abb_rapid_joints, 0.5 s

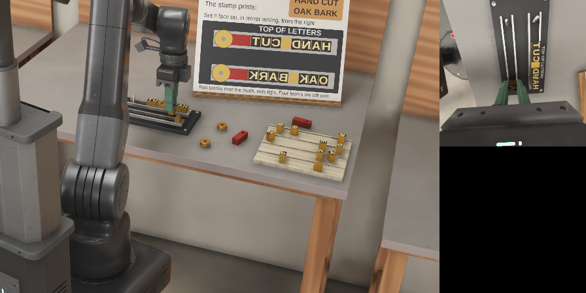R joints -20 29 89 0 62 -82, 513 100 914, 0 0 -100, 98 22 0, 17. Torso joints 368. Camera -920 -749 1800, 77 38 -52, 48 -88 7
MoveAbsJ [-20.5,28.8,89.0,0.0,62.2,-82.3], vmax, fine, tool0;
g_MoveTo 17.3;
Set_torso [368.4];

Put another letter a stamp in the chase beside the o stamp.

MoveAbsJ [-20.2,29.3,89.5,0.2,61.2,-82.7], vmax, fine, tool0;
g_MoveTo 11.3;
